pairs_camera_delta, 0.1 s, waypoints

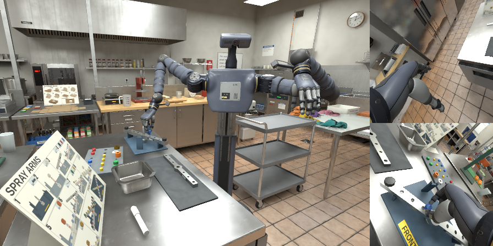R -231 46 1307, -1 97 26, -55 21 -81, 5, tips 15 33 124, 15 62 125, 6 45 63, -10 42 56, -22 42 51. L 444 -56 786, -1 97 26, 16 -26 95, 96, tips 15 12 123, 21 -106 124, 4 -106 125, -13 -107 122, -28 -104 102. Base. Camera 1392, 1 -97 -26

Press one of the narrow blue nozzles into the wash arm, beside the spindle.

R: position x=+0 y=+9 z=-2 rotation rx=+0.0 ry=+0.2 rz=-0.1 grip=-5 thumb thumb_x=+2 thumb_y=+15 thumb_z=-5 index index_x=+2 index_y=-14 index_z=-5 middle middle_x=+0 middle_y=-1 middle_z=+1 ring ring_x=+0 ring_y=+0 ring_z=+0 little little_x=+1 little_y=-1 little_z=+1 | L: position x=-1 y=+0 z=+0 | base forward=+0 left=+0 turn_left=+0.0
